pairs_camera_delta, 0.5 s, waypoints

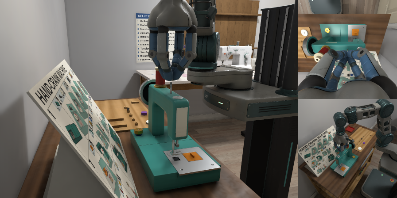R 52 -64 540, 0 97 26, -49 22 -84, 2, tips 0 -10 159, 11 0 158, 0 11 159, -11 0 158. Base. Camera 324, 0 -97 -26

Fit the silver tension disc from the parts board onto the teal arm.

position x=+0 y=+11 z=+2 rotation rx=-0.1 ry=+0.0 rz=+0.1 grip=-2 thumb thumb_x=+0 thumb_y=+13 thumb_z=-6 index index_x=-14 index_y=+0 index_z=-8 middle middle_x=+0 middle_y=-17 middle_z=-9 ring ring_x=+15 ring_y=+0 ring_z=-8 | base forward=+0 left=+0 turn_left=+0.0
